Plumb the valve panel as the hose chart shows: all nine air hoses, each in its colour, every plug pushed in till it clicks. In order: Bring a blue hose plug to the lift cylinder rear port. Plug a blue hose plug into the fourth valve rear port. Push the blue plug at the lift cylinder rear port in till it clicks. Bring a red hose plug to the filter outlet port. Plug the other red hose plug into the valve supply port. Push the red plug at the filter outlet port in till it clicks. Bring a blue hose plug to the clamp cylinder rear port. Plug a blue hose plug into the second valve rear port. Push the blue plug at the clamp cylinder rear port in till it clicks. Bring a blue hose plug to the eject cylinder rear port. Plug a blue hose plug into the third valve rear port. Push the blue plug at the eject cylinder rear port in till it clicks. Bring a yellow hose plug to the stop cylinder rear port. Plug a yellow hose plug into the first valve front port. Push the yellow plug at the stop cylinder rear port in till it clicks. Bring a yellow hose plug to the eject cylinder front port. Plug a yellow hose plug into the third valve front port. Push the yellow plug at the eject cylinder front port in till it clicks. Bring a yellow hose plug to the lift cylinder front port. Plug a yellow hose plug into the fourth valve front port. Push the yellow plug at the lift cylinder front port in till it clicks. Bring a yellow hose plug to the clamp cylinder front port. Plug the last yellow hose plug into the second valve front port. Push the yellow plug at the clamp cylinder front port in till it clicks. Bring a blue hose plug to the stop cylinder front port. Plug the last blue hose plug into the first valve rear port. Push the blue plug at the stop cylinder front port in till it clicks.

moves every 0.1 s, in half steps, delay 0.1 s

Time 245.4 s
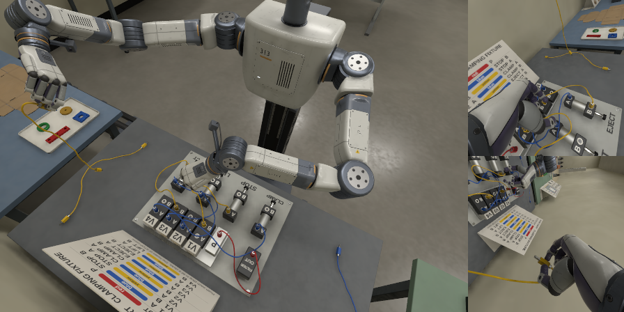C555 R386608359464566433586496450003t519534606i519558608m506545563r490543556l478542551e415620461 L473676350489594531593498537022t515479624i515428626m507456574r490459566l479461559e582643329

R520412503498488501500e504450470 L513488483500490502500
R538422505498484501500 L512488486500490500500
R562438509498480501500 L510488486502492500500
R581452512497476503500 L507490487501494502500
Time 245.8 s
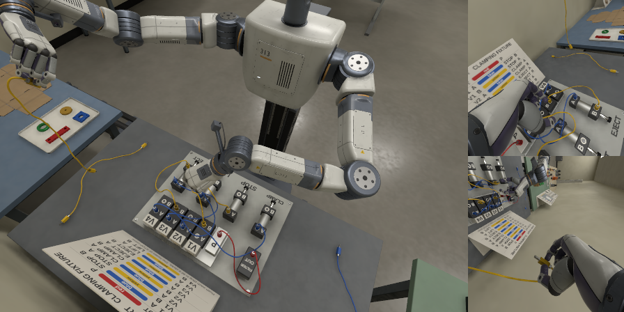C555 R392591360471564429591496459003t519534606i519558608m506545563r490543556l478542551e416610454 L476673347486594530590499544022t515479624i515428626m507456574r490459566l479461559e585642328

R597464514497474503500 L507492489500494502500
R608468515496472501500t500510494 L506492491500494500500
R610470515496472501500t500513493i502488492e499498504 L506492493500496500500
R612472514496472501500t501515492i503485491 L506494493500496500500
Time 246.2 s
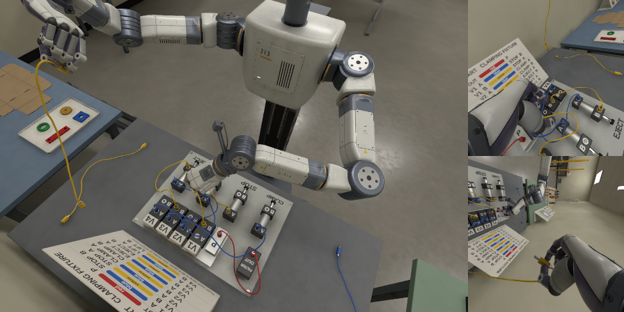C555 R413583363483562423597497476003t519534606i519558608m506545563r490543556l478542551e416610454 L477671345484594530588500547022t515479624i515428626m507456574r490459566l479461559e587641327

R612472514496472501500t502517490i503483489
R612472512496470501500t502519488i503481487 L503498497500498500500
R610470514498470501500t502522486i505480485
R608472513498472501500t502523485i505479484 L500500498
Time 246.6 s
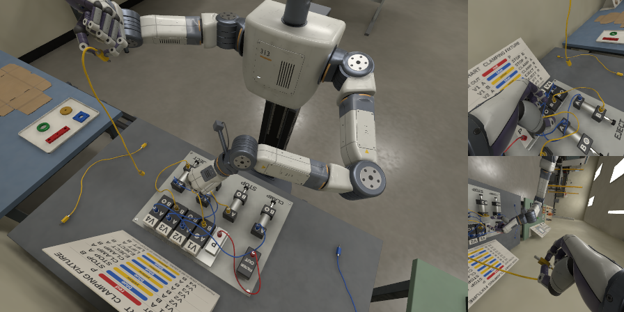C555 R436577365498559420600499496003t519534606i518557608m506545563r490543556l478542551e416609452 L478671344483594530587500549022t515479624i515428626m507456574r490459566l479461559e588641327

R598474513496474501500e505488479
R584478511496478501500t502521486i505481486
R560484507498484500500t502518488i504483488
R538490504500490500500t501515491i503486491m500500499r499501499l500501499
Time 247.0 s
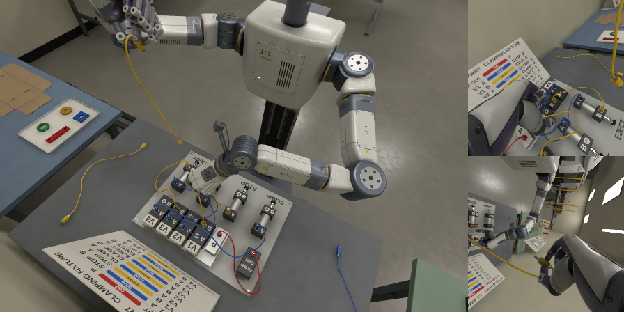C555 R456572368510557419599500513002t519534606i518557608m506545563r490543556l478542551e417607447 L478671344483594530587500549022t515479624i515428626m507456574r490459566l479461559e588641327

R518496501500494500500t500510494i502490494
hold
hold
Rm500500501
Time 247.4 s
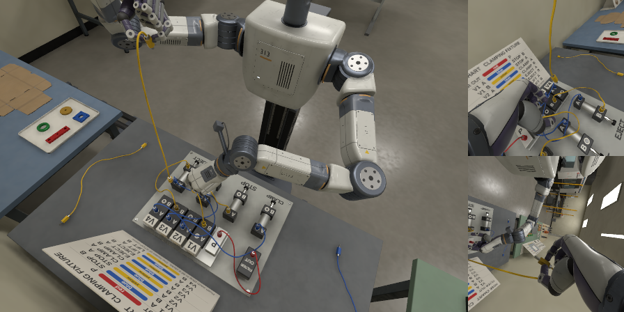C555 R459571368513557419599500516003t519534606i518558608m506545562r489544555l478543550e418606445 L478671344483594530587500549022t515479624i515428626m507456574r490459566l479461559e588641327

hold
R500500500
hold
hold
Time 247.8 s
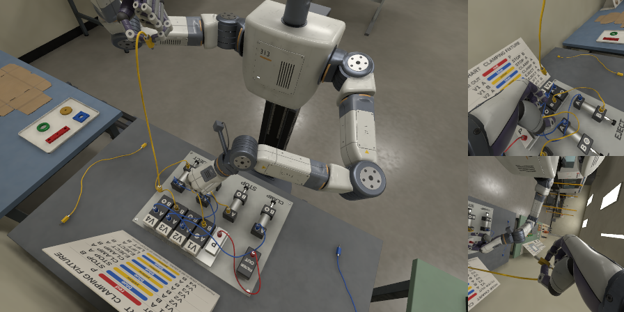C555 R459571368513557419599500516003t519534606i518558608m506545563r489544555l478543550e418606445 L478671344483594530587500549022t515479624i515428626m507456574r490459566l479461559e588641327

hold
hold
hold
hold
